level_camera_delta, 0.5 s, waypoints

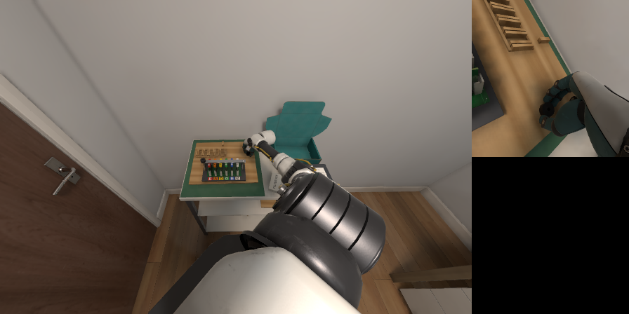R 77 728 652, 0 100 0, -59 0 81, 23, tips 15 28 125, 23 65 125, 6 66 125, -10 40 66, -21 39 59. Base. Head -47 49. Camera 753, 0 76 65, 100 0 0

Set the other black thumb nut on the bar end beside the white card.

R499480500500499500482t500511497i500494500m500495499r500500498l499500500 B500500500
